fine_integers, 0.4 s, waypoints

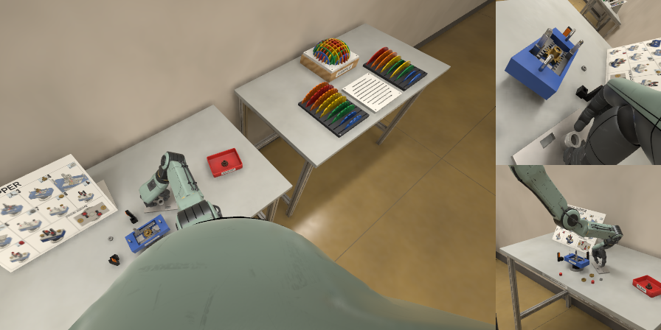R 563 308 37, 13 6 -99, -38 92 0, 16, tips 19 32 149, 20 80 150, 8 52 89, -14 48 80. Base. Camera 98 -10 988, 53 -8 -85, -15 -99 0
56254,30848,3742,-5871,29439,436,1577,1915,3153,14889,2043,8045,14980,813,5234,8905,-1351,4831,7953,0,0,0

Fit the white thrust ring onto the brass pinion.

56247,30855,3714,-5875,29446,433,674,1915,3753,14889,2043,7645,14980,807,5246,8928,-1353,4831,7963,9,-1,-5
